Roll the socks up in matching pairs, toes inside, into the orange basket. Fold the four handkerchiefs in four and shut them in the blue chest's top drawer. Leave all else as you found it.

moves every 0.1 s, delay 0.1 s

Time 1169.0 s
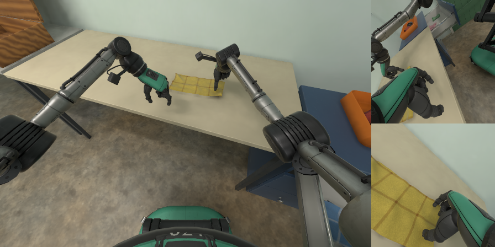C554 R543610395500600498524502597042t515508624i515586625m507543574r490540566l478539559e566568291 L478599351496600506401495514039t515490624i515415625m506456574r490460567l479461560e417564284 E500545

R500507499
R500507500
R500506500
hold
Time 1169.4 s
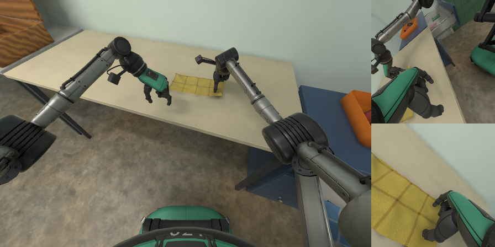C554 R543613394500600498524502597042t515508624i515586625m507543574r490540566l478539559e566569291 L478599351496600506401495514039t515490624i515415625m506456574r490460567l479461560e417564284 E500545

hold
R500501499
R500502500
R500504500
hold
R500505499
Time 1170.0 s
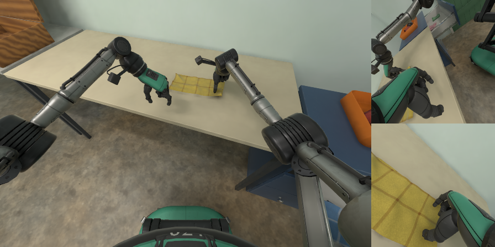C554 R543613395500600499524501597042t515508624i515586625m507543574r490540566l478539559e566569291 L478599351496600506401495514039t515490624i515415625m506456574r490460567l479461560e417564285 E500545

hold
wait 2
R500506500
hold
Ri501501500
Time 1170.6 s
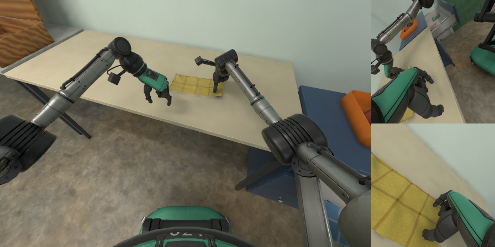C554 R543613395500600500524500597042t515508624i514586625m507543574r490540566l478539559e566569291 L478599351496600506401495514039t515490624i515415625m506456574r490460567l479461560e417564285 E500545

hold
R500506499499499500500
Ri502501501
hold
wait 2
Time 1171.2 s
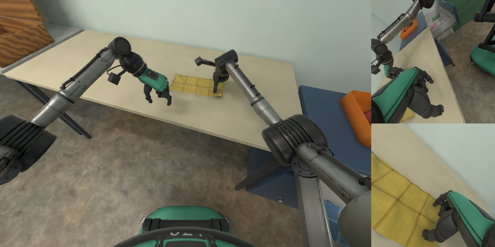C554 R542613395500600500523500597042t515508624i515586625m507543574r490540566l478539559e566570291 L478599351496600506401495514039t515490624i515415625m506456574r490460567l479461560e417564285 E500545

hold
R501506499499500501500
Rt501499500
R500506499500500500500i501500500
hold
